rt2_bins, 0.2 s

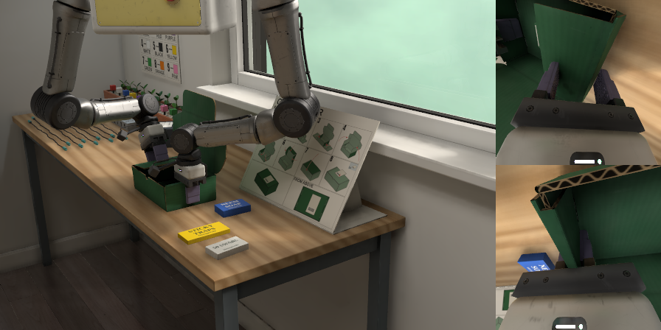R 118 21 805, 0 0 -100, 63 78 0, 9. L 255 190 858, -30 -38 -88, 55 69 -48, 59. Base. Camera -1323 -676 1421, 89 32 -31, 33 -94 -3

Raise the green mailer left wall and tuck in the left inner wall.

0 128 128 128 128 128 128 254 125 124 122 150 110 127 94 128 128 128
